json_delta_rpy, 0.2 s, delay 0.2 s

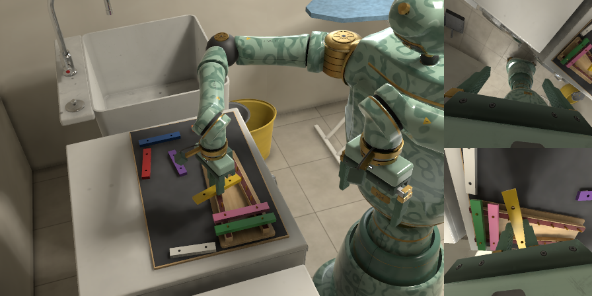R 485 -267 97, 0 -1 -100, -7 -100 1, 22. L 416 133 328, 0 0 -100, 0 -100 0, 110. Base. Camera 996 492 1056, -43 -61 -67, -78 62 -6

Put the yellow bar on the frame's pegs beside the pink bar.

{"right": {"position": {"x": -10.3, "y": 11.4, "z": -7.8}, "rotation": {"roll": -0.1, "pitch": -0.1, "yaw": -5.8}, "grip": 0.00}}
